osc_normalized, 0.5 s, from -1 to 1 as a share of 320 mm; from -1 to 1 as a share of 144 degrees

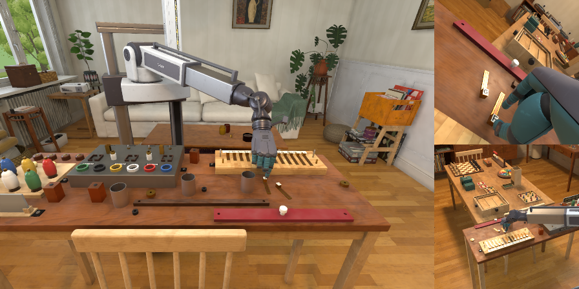R 787 314 43, 3 -1 -100, 94 -33 3, 6, tips 15 30 122, 15 65 123, 6 36 87, -9 32 79, -18 33 70. Base. Camera 1284 -46 426, -84 31 -44, 34 94 2

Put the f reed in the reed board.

[0.000, 0.002, -0.064, 0.000, 0.000, 0.000, 0.87, 0.000, 0.000, 0.000, 0.000, -0.003, 0.000, 0.000, 0.000, 0.000, 0.000, 0.000, 0.000, 0.000, 0.000, 0.000, 0.000, 0.000, 0.000]
